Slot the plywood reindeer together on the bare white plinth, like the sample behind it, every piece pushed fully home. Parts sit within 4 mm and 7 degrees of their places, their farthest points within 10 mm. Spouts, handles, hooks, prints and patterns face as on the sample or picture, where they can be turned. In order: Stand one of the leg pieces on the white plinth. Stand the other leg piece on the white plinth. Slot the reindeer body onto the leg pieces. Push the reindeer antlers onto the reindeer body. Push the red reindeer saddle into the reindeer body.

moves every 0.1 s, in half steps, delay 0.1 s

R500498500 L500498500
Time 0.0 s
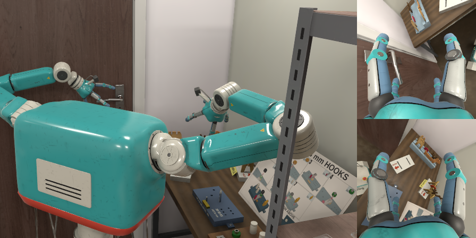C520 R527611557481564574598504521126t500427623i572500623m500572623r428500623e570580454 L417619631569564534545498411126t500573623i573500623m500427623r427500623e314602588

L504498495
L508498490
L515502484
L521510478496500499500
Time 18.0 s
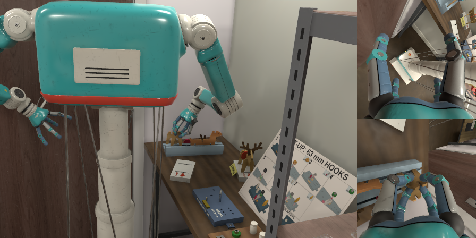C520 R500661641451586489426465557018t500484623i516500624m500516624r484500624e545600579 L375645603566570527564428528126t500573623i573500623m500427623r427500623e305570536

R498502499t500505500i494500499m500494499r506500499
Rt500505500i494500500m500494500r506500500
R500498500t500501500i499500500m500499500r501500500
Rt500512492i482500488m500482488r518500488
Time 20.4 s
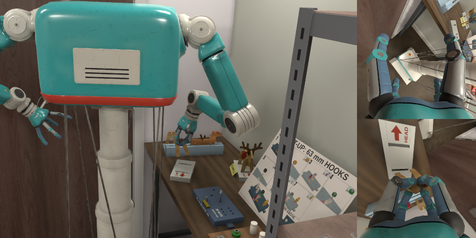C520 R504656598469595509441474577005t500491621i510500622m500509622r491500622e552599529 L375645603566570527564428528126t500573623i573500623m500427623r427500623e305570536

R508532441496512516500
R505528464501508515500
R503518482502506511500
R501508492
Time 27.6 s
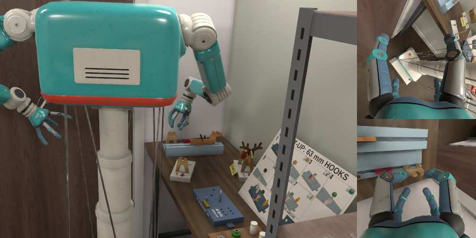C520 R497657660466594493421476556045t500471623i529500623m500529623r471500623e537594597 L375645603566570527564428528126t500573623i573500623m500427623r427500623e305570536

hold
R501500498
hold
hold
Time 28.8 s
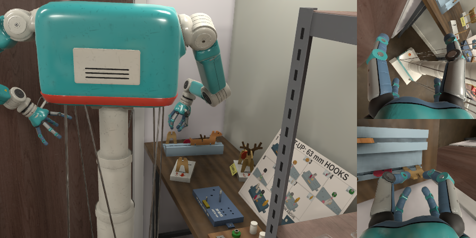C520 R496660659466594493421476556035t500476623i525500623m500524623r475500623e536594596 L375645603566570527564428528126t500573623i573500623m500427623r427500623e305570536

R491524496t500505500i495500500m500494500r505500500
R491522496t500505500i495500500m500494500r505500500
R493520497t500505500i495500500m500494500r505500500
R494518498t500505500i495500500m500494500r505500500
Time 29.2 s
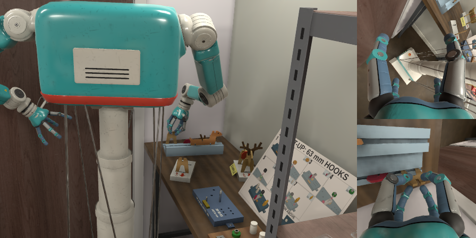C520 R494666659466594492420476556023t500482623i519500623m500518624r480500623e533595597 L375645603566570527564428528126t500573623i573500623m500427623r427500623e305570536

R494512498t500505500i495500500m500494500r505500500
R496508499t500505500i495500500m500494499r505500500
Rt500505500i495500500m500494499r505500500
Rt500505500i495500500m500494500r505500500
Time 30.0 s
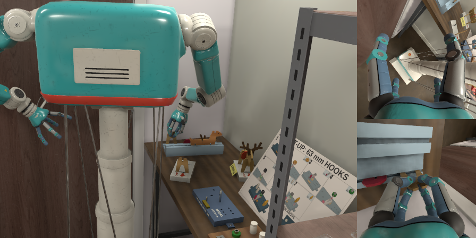C520 R493669659466594493420476556007t500489623i511500623m500510624r489500623e532595597 L375645603566570527564428528126t500573623i573500623m500427623r427500623e305570536

R498498499t500531473i460500458m500459456r539500459
Ri461500460
Rt500529475r538500461
hold
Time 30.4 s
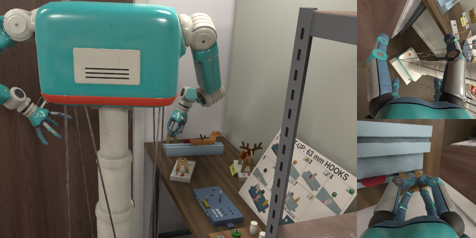C520 R493669659466594493420476555004t500492622i510500622m500509623r490500622e531595597 L375645603566570527564428528126t500573623i573500623m500427623r427500623e305570536

R501492496
R501482496
R501476496501502498500
R500478494503502497500
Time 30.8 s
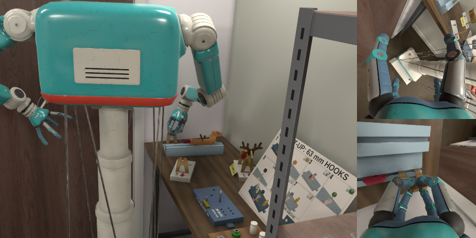C520 R493666659467594493421476556004t500492622i510500622m500509623r491500622e533595596 L375645603566570527564428528126t500573623i573500623m500427623r427500623e305570536

R502478490508502497500
R504474484511506494500
R507470471516510491500
R511468455521512489500
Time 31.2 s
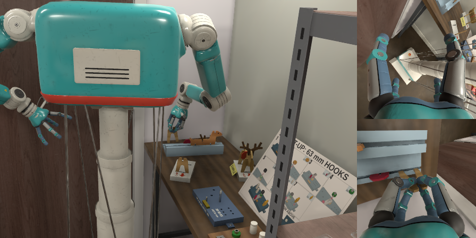C520 R494661655471596503422475557004t500492622i509500622m500509623r491500622e539599588 L375645603566570527564428528126t500573623i573500623m500427623r427500623e305570536

R514468441520514488500e532524416
R516470429514516491500e528522410
R520476420509518493500
R522482414504518495500
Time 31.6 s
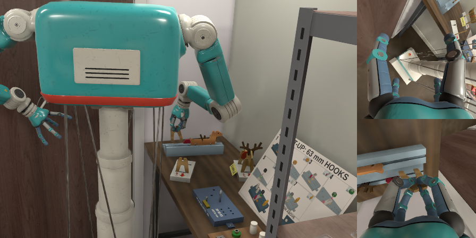C520 R499654641480596518428473564004t500492622i509500622m500509623r491500622e546603568 L375645603566570527564428528126t500573623i573500623m500427623r427500623e305570536

R525488411499518497500
R525496411493518502500
R525504413488516504500
R525514418485516505500
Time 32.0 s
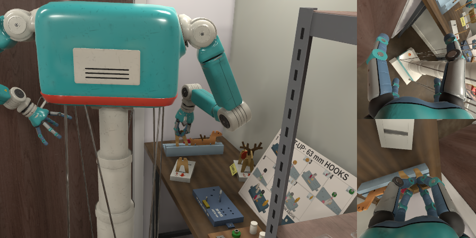C520 R505653621482597517438476574004t500492622i509500622m500509623r491500622e551603550 L375645603566570527564428528126t500573623i573500623m500427623r427500623e305570536

R522522427482514508500
R518526443481512510500
R512526462485508507500
R506520479489504506500t500528476i462501460m500459455r538501461
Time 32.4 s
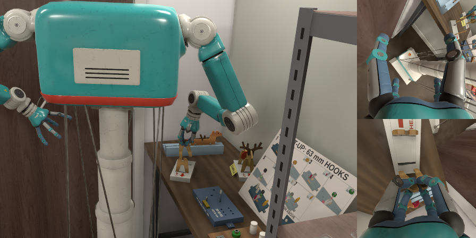C520 R509659608477597506446482582004t500492622i509500622m500509623r491500622e552601540 L375645603566570527564428528126t500573623i573500623m500427623r427500623e305570536

R503510493494502504500
hold
R500498500
hold
hold
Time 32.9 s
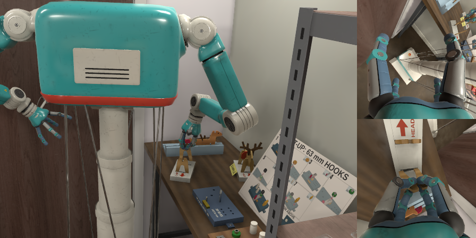C520 R509661607476597504447484583004t500492622i509500622m500509623r491500622e552601540 L375645603566570527564428528126t500573623i573500623m500427623r427500623e305570536

R500504500504498501500
R501510503507498503500t500528477i462501460r538501461
R503510503509498504500i462501460r538501461
R501510503509496504500i462501460r538501461
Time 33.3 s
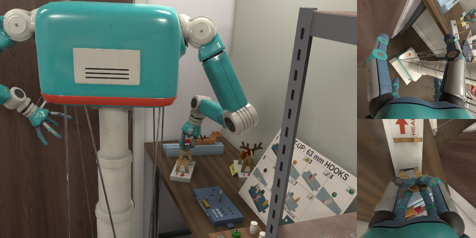C520 R509663608474596508446479582004t500492622i509500622m500509623r491500622e553601539 L375645603566570527564428528126t500573623i573500623m500427623r427500623e305570536

R501510503i462501460r538501461
R500508500i462501460m500459454r538501461
R500506500502500501500i462501460r538501461
R500506500i462501460r538502461
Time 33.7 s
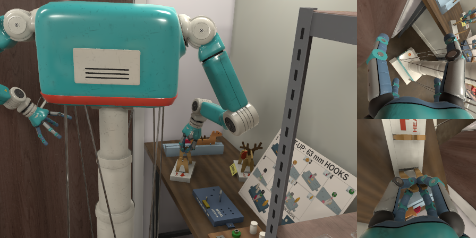C520 R509665608473596510446476580004t500492622i509500622m500509623r491500622e553601538 L375645603566570527564428528126t500573623i573500623m500427623r427500623e305570536

R498504499i462502460r537502461
R496504500i462502460r537502461
R499506502500500506500i462502460r537502461
R504508500502500511500t500527477i462502460r537502462
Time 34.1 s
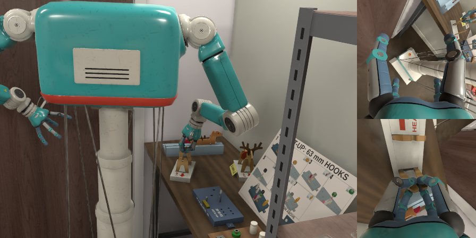C520 R509666608471595510446475580004t500492622i509500622m500509623r491500622e553601538 L375645603566570527564428528126t500573623i573500623m500427623r427500623e305570536

R509506499503500514500i462502460r537502462
R509506499504500512500i462502460r537502462
R506508500i462502460r537502462
R504508501t500527478i462502460r537502462
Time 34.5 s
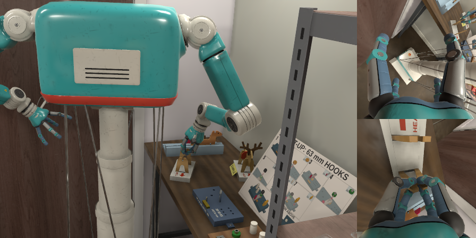C520 R510668608463592511448469580004t500492622i509500622m500509623r491500622e554600536 L375645602566570527564428528126t500573623i573500623m500427623r427500623e305570536

R502508501500502500500i462502460r537502462
R502508501i462502460m500459453r537502461
R500506500i462502460r537502462
Ri462502460r537502462
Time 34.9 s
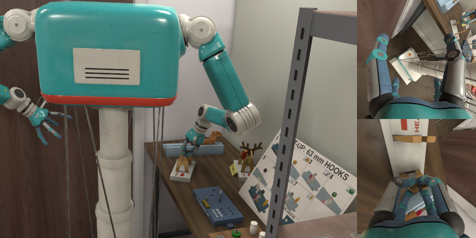C520 R510669608463592512449469580004t500492622i509500622m500509623r491500622e554600536 L375645602566570527564428528126t500573623i573500623m500427623r427500623e305570536

Ri462502460r537502462
Ri462502460r537502462
Rt500521484i468502472m500465467r531502473
R500500500t500508496i487501493m500485492r512501493
R500498500t500499500i501500500m500501500r499500500
Rt500498500i502500500m500502500r498500500
